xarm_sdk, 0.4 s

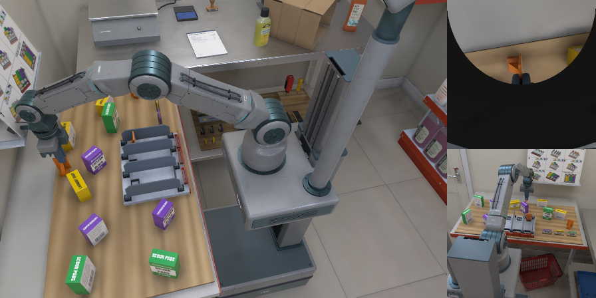R 703 -105 77, 0 0 -100, -6 -100 0, 3. Base. Camera 379 640 918, -18 -62 -77, -97 23 4
arm.set_servo_cartesian([703.1, -105.0, 76.8, 180.0, 0.2, -3.4])
arm.set_gripper_position(21)
base.move(0.0, 0.0, 0.0)

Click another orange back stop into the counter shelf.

arm.set_servo_cartesian([701.3, -104.7, 109.6, 180.0, 0.2, -5.1])
arm.set_gripper_position(0)
